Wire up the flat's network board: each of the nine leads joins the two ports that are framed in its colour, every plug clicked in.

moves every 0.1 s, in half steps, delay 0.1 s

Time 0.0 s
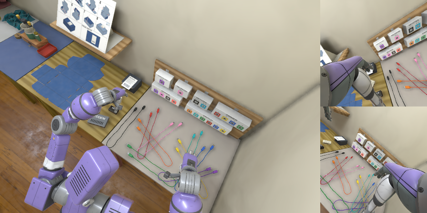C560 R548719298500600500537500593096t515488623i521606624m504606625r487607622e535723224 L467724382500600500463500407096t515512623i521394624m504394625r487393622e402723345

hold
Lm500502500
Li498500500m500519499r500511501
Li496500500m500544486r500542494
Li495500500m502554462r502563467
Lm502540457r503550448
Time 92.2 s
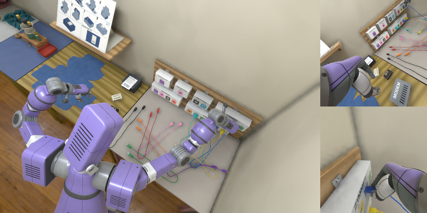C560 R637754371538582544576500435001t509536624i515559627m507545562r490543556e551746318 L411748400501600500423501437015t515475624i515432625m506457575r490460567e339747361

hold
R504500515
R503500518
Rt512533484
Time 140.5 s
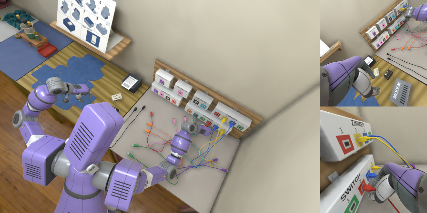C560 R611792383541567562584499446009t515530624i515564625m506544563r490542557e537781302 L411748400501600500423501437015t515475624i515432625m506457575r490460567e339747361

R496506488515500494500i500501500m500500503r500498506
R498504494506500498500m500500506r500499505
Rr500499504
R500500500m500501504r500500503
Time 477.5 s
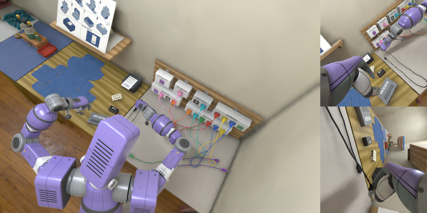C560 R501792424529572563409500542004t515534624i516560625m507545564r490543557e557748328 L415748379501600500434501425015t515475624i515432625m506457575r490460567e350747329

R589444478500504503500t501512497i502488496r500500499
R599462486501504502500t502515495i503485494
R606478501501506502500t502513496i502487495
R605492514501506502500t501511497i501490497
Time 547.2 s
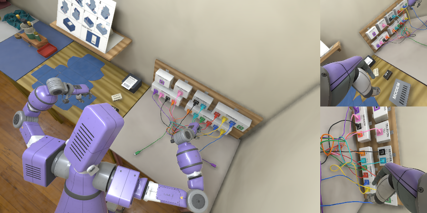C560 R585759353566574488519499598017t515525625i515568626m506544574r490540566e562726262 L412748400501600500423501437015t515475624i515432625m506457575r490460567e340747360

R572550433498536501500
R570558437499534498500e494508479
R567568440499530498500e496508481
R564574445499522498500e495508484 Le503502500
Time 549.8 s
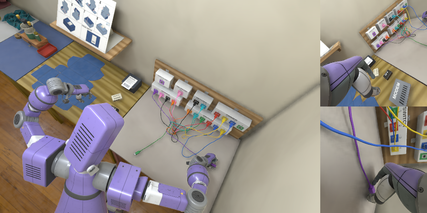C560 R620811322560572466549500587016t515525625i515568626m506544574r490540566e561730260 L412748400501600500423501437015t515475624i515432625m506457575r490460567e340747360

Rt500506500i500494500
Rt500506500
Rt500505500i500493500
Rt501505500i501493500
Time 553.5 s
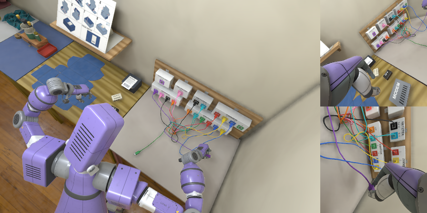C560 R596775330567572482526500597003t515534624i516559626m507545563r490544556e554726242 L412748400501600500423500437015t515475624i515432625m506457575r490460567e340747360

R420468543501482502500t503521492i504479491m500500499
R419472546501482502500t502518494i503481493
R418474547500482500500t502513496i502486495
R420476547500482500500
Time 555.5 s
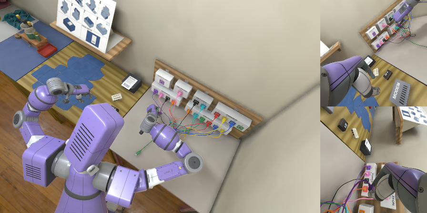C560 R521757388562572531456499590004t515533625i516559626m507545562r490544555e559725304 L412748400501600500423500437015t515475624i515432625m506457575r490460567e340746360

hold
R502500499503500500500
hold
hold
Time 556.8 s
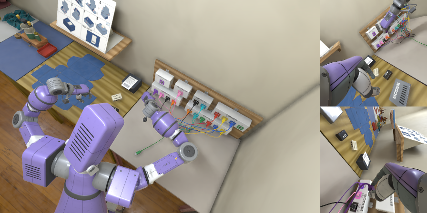C560 R512756413547573550428498570003t514534624i518559626m507545562r490544555e554725316 L412748399501600500423500437015t515475624i515432625m506457575r490460567e340746360

R526498575501478502500t507528488i505472487
R528496564503490500500
R526498555i505473487
R526500548
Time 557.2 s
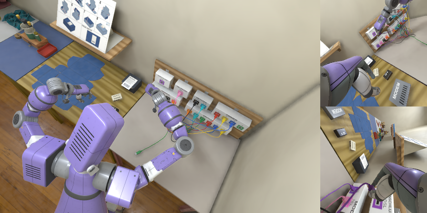C560 R517755431537573558417497556003t514534624i516558626m507545562r490544555e549724325 L412748400501600500423500437015t515475624i515432625m506457575r490460567e340746360

R522500536
R518500527
hold
R504500505
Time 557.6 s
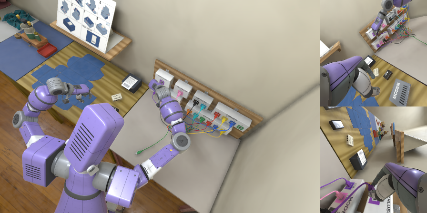C560 R521755438537572558417497556003t515534624i517558626m507545562r490544555e547725328 L412748400501600500423501437015t515475624i515432625m506457575r490460567e340746360

Rt506525490i504476489
Rt505517494i502483494
Rt505514496i502487496
Rt504515495
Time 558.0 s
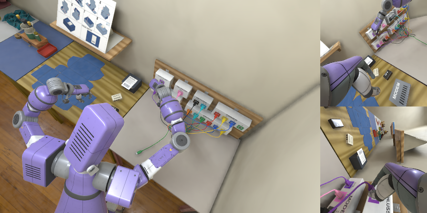C560 R522755438537572558417497556003t516533625i516559626m507545562r490544555e546725328 L412748400501600500423501437015t515475624i515432625m506457575r490460567e340746360

Rt503515495
hold
R498500501498500501500
R502500506495498504500
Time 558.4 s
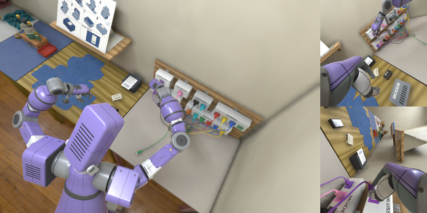C560 R522755438537572558417497556004t516533625i516559626m507545562r490544555e546725328 L412748400501600500423501437015t515475624i515432625m506457575r490460567e340746360

R504498509492494506500
R507498510489494508500t502516495i502485495
R506498511490494510500t502519493i503482493
R504498509495496506500t503522492i504480492
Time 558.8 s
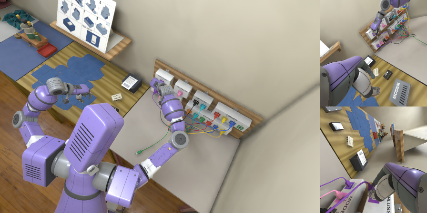C560 R522755440531577555415497553004t516533625i516559626m507545562r490544555e544725332 L412748400501600500423500437015t515475624i515432625m506457575r490460567e340746360

R503500508t503524491i504477491
R503500508t504527489i504475489
R505500506t504519493i500482492
R505500506t505514496i499486495
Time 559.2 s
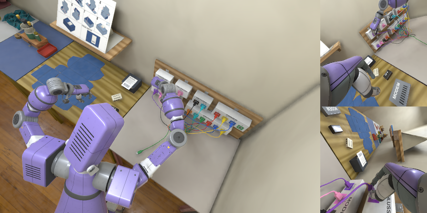C560 R523755442529579554415496552003t514534624i518558626m507545562r490544555e542725333 L412748400501600500423501437015t515475624i515432625m506457575r490460567e340746360

R505500506i501487495
Rt504517495i502486495
Rt503520493i502483494
Rt502523492i503481493
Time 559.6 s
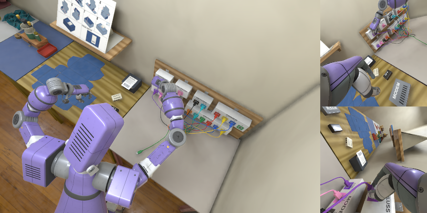C560 R524755442529579554415496552004t517533625i516558626m507545562r490544555e542725334 L412748399501600500423501437015t515475624i515432625m506457575r490460567e340746360

Rt502525490i504478491
Rt502527489i504476490
Rt503529487i505473487
Rt502529488i503472487
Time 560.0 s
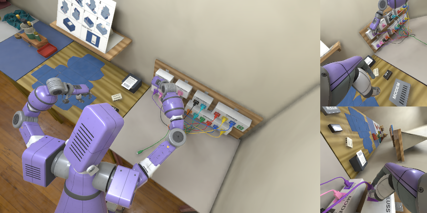C560 R524755442529579554415496552003t518534625i518559626m507545562r490544555e542725334 L412748399501600500423501437015t515475624i515432625m506457575r490460567e340746360

Rt502528488
hold
hold
R499500498
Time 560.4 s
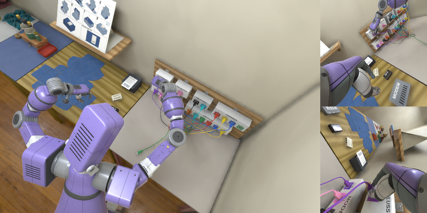C560 R524755442529579554415496552003t517534625i517559626m507545562r490544555e542725334 L412748399501600500423501437015t515475624i515432625m506457575r490460567e340746360

R496500495
R494500492t503525490i504476489
R496500491t502517494i502483494
R498500494t501514496i502487496
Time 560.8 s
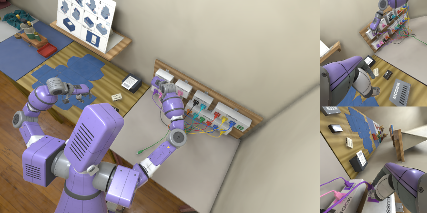C560 R523755441529579554415496552003t517534625i516559626m507545562r490544555e542725333 L412748400501600500423500437015t515475624i515432625m506457575r490460567e340746360

R499500498e501492502
Ri502486495
Rt501515495
hold
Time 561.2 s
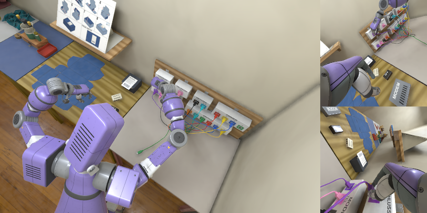C560 R523755441529579554415496552004t516533625i516559626m507545562r490544555e543724332 L412748400501600500423500437015t515475624i515432625m506457575r490460567e340746360

hold
R502498499500506500500
R502496499500510500500
R503496500500508500500
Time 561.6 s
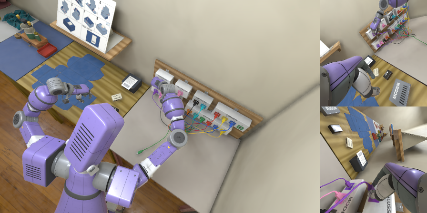C560 R523755440531579553417496555004t516533625i516559626m507545562r490544555e543724332 L412748400501600500423501437015t515475624i515432625m506457575r490460567e340746360

R504498505
R505500506
R503500508
R503500508
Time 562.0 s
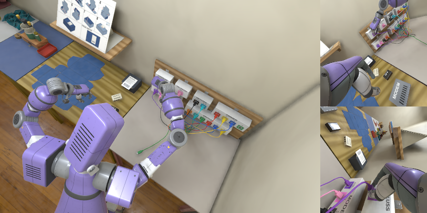C560 R524755441532579553417496556004t516533625i516559626m507545562r490544555e543724332 L412748400501600500423500437015t515475624i515432625m506457575r490460567e340746360

R505500506
hold
Rt501516495i503485495
Rt501519493i503482493
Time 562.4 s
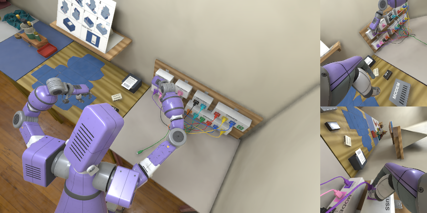C560 R524755442532579553417496556004t516533625i516559626m507545562r490544555e542724333 L412748399501600500423501437015t515475624i515432625m506457575r490460567e340746360

R501500502t501522492i503479492
Rt502524491i504477491
Rt502526489i505475489
Rt503529488i506472487
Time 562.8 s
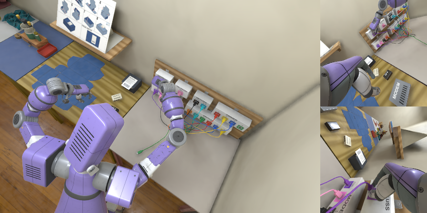C560 R524755442532579553417496556003t516534625i515559626m507545562r490544555e542724333 L412748399501600500423501437015t515475624i515432625m506457575r490460567e340746360

hold
Rt503532486i506469485
R505500504t504534484i507467483
R509500506
R512500509t503534483
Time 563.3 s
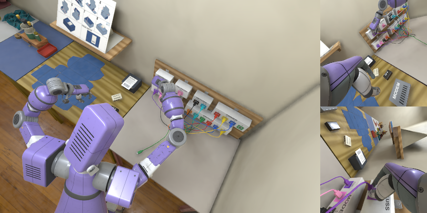C560 R524755442532579553417496556003t516534625i516559626m507545562r490544555e542724333 L412748399501600500423501437015t515475624i515432625m506457575r490460567e340746360

R513502510i507466482
R514502512
R515502514
R517502512
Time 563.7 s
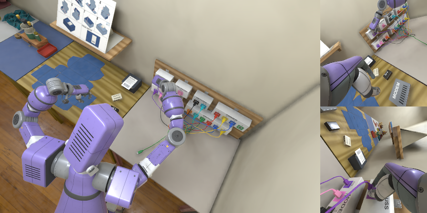C560 R525754443531579553417496556002t517535624i516559626m507545562r490544555e541724335 L411748399501600500423501437015t515475624i515432625m506457575r490460567e340746360

hold
hold
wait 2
R512506506
R511508504t500533484
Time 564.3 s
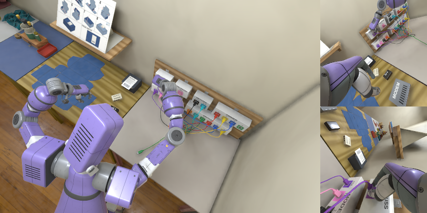C560 R525754443531579552417496556002t518535624i516559626m507545562r490544555e540724335 L411748399501600500423501437015t515475624i515432625m506457575r490460567e340746360

hold
hold
hold
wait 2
R510506507t501534484i507465481
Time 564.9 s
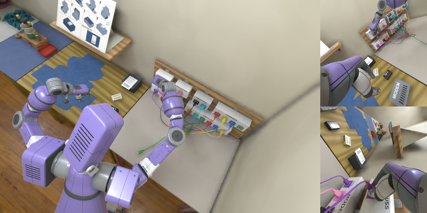C560 R525755443531579553417495556002t517535624i516559626m507545562r490544555e541724334 L411748399501600500423501437015t515475624i515432625m506457575r490460567e340746360

R512508509
R513508510
R516508511
hold
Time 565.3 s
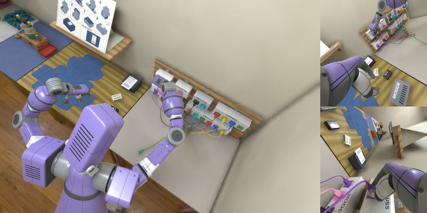C560 R525755444531579553417495556002t517535624i516559626m507545562r490544555e540725335 L411748399501600500423501437015t515475624i515432625m506457575r490460567e340746360

hold
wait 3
R517506512
R518506514
R518508514t503534483i507465480
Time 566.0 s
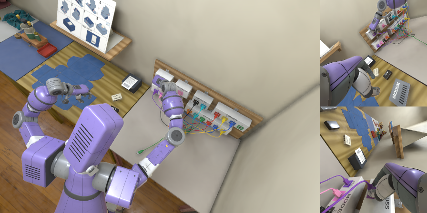C560 R525755444531579553417495556002t517534624i516559626m507545562r490544555e540725335 L411748399501600500423501437015t515475624i515432625m506457575r490460567e340746360

hold
hold
hold
hold
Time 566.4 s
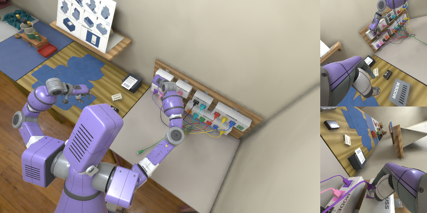C560 R525755444531579553417496556002t518534624i516558626m507545562r490544555e540725336 L411748399501600500423501437015t515475624i515432625m506457575r490460567e340746360

R519508516
R522508516
hold
R516508508
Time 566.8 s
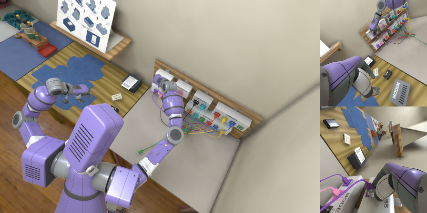C560 R526755445531579553417495556002t518534624i516558626m507545562r490544555e539725336 L411748399501600500423501437015t515475624i515432625m506457575r490460567e340746360

hold
R516508508
hold
hold
R511508502t501533485i506466483
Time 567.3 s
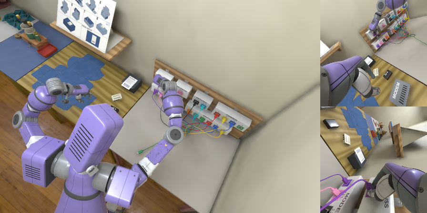C560 R526755445531579553417495556002t518534624i516558626m507545562r490544555e539725336 L411748399501600500423501437015t515475624i515432625m506457575r490460567e340746360

R506506498t500525490i504474489
R506506498t500509497i501491497
Rt501499500i500500499
R506506501499502498500t501498500i500500499
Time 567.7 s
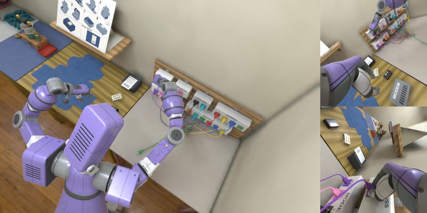C560 R526755445531579553417495556004t517534624i516561626m507545562r490544555e540725335 L412748400501600500423501437015t515475624i515432625m506457575r490460567e340746360

Rt501498500i500500499
Rt501497500i500500499
Rt500495500i500503500m500500502r500499502
Rt498496500i499504500m500497504r500498505
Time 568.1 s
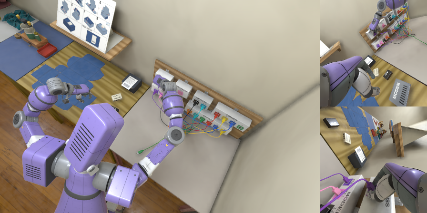C560 R527756445532579552418496557009t518530624i516564626m507545563r490543556e540725336 L412748400501600500423501437015t515475624i515432625m506457575r490460567e340746360

Rm500500505r500497506
Rt498499500m500498506r500498507
Ri500499500m500500507r500499505
hold
